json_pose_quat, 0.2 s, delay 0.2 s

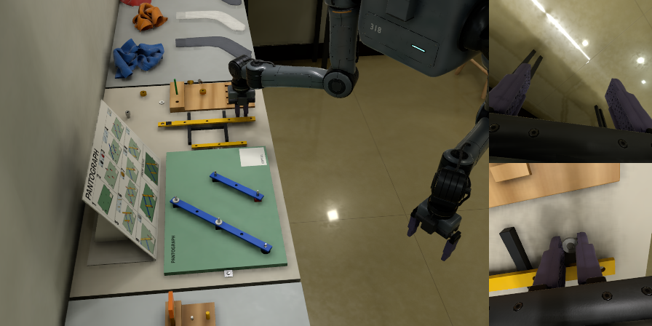R 162 -536 12, 0 0 -100, -82 58 0, 19. L 242 308 128, 0 0 -100, 0 100 0, 94. Base. Camera 1179 676 1220, -48 -56 -67, -76 65 0
{"right": {"position": [0.162, -0.536, 0.012], "rotation": [0.002, 0.459, -0.889, 0.000], "gripper": 0.019}, "left": {"position": [0.242, 0.308, 0.128], "rotation": [0.000, 0.000, -1.000, 0.000], "gripper": 0.094}, "base": [0.000, 0.000, 0.000]}

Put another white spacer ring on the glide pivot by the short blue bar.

{"right": {"position": [0.171, -0.530, 0.054], "gripper": 0.000}}
